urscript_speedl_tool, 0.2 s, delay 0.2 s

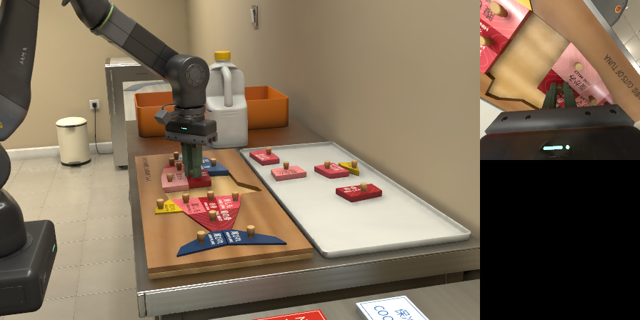R -115 374 1122, 0 100 0, -86 0 50, 13. Base. Camera 417, -1 30 95, 100 2 0

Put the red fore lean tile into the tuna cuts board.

speedl(in_tool([-0.001, -0.001, 0.002, 0.00, 0.00, 0.00]), a=5)
rq_move(193)
set_base([0.000, 0.000, 0.00])
